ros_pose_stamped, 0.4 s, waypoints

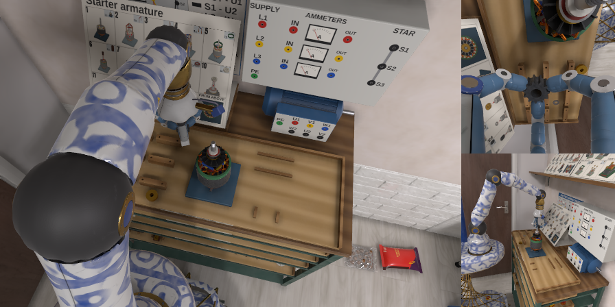R 491 20 183, 1 1 -100, -84 55 0, 26, tips 0 -23 133, 17 9 133, -17 10 132. Base. Camera 120 -158 797, 48 7 -87, 22 -97 4
pose: {position: {x: 0.4913, y: 0.0204, z: 0.1833}, orientation: {x: -0.477, y: 0.879, z: 0.001, w: 0.004}}
gripper: {position: 0.0255}
thumb: {thumb_x: 0.0000, thumb_y: -0.0230, thumb_z: 0.1328}
index: {index_x: 0.0173, index_y: 0.0095, index_z: 0.1325}
middle: {middle_x: -0.0171, middle_y: 0.0095, middle_z: 0.1318}
base: {forward: 0.0000, left: 0.0000, turn_left: 0.000}

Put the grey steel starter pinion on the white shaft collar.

pose: {position: {x: 0.4595, y: -0.0519, z: 0.2496}, orientation: {x: -0.411, y: 0.912, z: 0.004, w: 0.000}}
gripper: {position: 0.0115}
thumb: {thumb_x: 0.0000, thumb_y: -0.0169, thumb_z: 0.1295}
index: {index_x: 0.0117, index_y: 0.0044, index_z: 0.1286}
middle: {middle_x: -0.0130, middle_y: 0.0064, middle_z: 0.1295}
base: {forward: 0.0000, left: 0.0001, turn_left: 0.000}
